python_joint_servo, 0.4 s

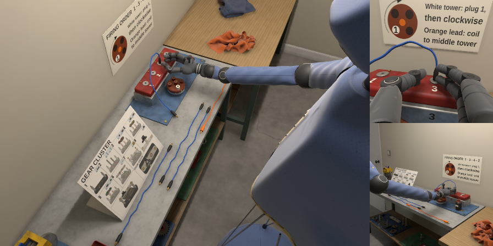R joints 32 33 -52 64 12 16 138, 1046 -257 929, 89 45 -1, 45 -89 2, 22, tips 0 -23 176, 15 21 178, -15 21 178. Torso joints 923. Base. Camera 3 592 2148, 43 -41 -80, -69 -72 -1
arm.servo_j([0.559, 0.580, -0.916, 1.119, 0.217, 0.286, 2.407])
arm.gripper.move(0.022)
arm.move_thumb(0.000, -0.023, 0.176)
arm.move_index(0.015, 0.021, 0.178)
arm.move_middle(-0.015, 0.021, 0.178)
torso.move(0.923)
base.move(0.000, 0.000, 0.000)

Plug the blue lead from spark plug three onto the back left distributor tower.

arm.servo_j([0.449, 0.590, -0.909, 1.426, 0.347, -0.212, 2.304])
arm.move_index(0.015, 0.022, 0.178)
arm.move_middle(-0.015, 0.021, 0.179)
